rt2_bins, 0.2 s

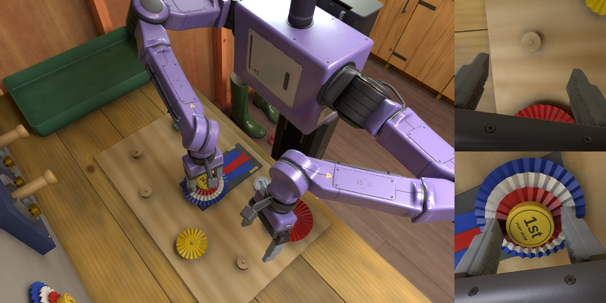R 414 74 53, 0 0 -100, 99 -16 0, 66. L 423 304 112, 39 6 -92, -19 -97 -15, 89. Base. Camera 637 465 836, -35 -45 -82, -79 61 0

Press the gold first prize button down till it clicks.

0 128 128 130 128 128 128 75 128 128 128 128 128 128 14 128 128 128
